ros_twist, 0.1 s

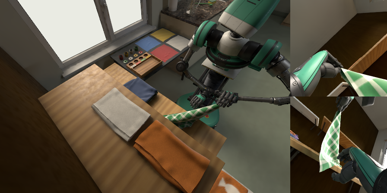R 415 32 8, 89 -8 -45, 44 -6 89, 50, tips 15 14 124, 21 79 125, 4 79 126, -12 80 121, -27 81 109. L 486 158 285, 100 -6 1, 2 22 -98, 0, tips 13 -49 122, 22 -52 126, 2 -50 128, -12 -47 122, -28 -49 109. Base. Camera 1048 151 949, -39 -43 -81, -68 73 -6

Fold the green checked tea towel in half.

right_twist: {linear: {x: 0.004, y: -0.001, z: 0.003}, angular: {x: 0.00, y: 0.00, z: 0.00}}
right_gripper: {position: 0.050}
right_thumb: {thumb_x: 0.000, thumb_y: 0.000, thumb_z: 0.000}
right_index: {index_x: 0.000, index_y: 0.000, index_z: 0.000}
right_middle: {middle_x: 0.000, middle_y: 0.000, middle_z: 0.000}
right_ring: {ring_x: 0.000, ring_y: 0.000, ring_z: 0.000}
right_little: {little_x: 0.000, little_y: 0.000, little_z: 0.000}
left_twist: {linear: {x: 0.014, y: 0.004, z: -0.002}, angular: {x: 0.00, y: 0.00, z: 0.00}}
left_gripper: {position: 0.000}
left_thumb: {thumb_x: 0.000, thumb_y: 0.000, thumb_z: 0.000}
left_index: {index_x: 0.000, index_y: 0.000, index_z: 0.000}
left_middle: {middle_x: 0.000, middle_y: 0.000, middle_z: 0.000}
left_ring: {ring_x: 0.000, ring_y: 0.000, ring_z: 0.000}
left_little: {little_x: 0.000, little_y: 0.000, little_z: 0.000}
cmd_vel: {linear: {x: 0.000, y: 0.000}, angular: {z: 0.00}}
